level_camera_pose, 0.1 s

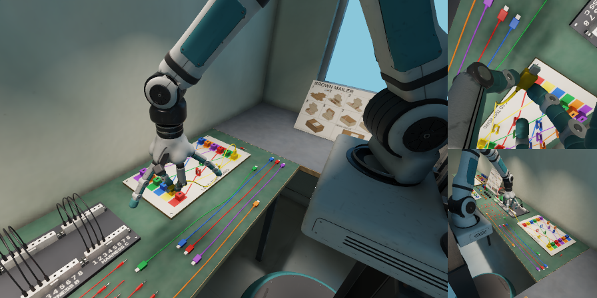R -102 403 456, 2 100 1, -54 0 84, 42, tips 0 -18 146, 112 -36 129, 9 9 147, -34 46 147, -111 -36 129. Base. Camera 1367, 4 54 84, 100 -7 0
R475601364502600501446500584042t500500500i500500500m500500500r500500500l500500500 B500500500

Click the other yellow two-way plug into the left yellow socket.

R479589366501600501446500584027t500504498m497494497l499500500
